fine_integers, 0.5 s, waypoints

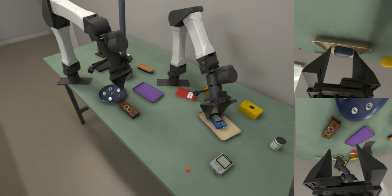R 246 20 936, 0 47 -88, -100 -8 -4, 75. L 333 459 817, 64 21 -74, -31 95 -1, 66. Camera 814 137 1371, -73 1 -68, -1 100 2
24557,1985,93578,-20245,18531,4617,7495,33344,45925,81740,-3840,23768,1396,6616

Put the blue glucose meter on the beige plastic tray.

24552,2003,93579,-20229,18549,4616,7468,33868,46360,84713,-3739,23435,1587,6618
